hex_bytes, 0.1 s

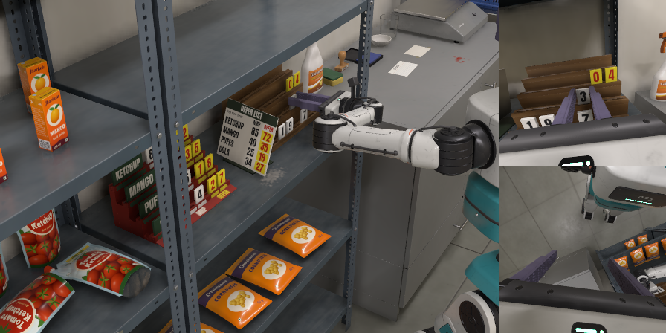R 713 694 1754, 0 100 0, -93 0 -37, 128. L 119 954 1907, -81 9 58, 58 -1 82, 34. Base. Camera 1040, -1 53 85, 100 3 0

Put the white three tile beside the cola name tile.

800800800800800800000800800800800800800DAD800800800
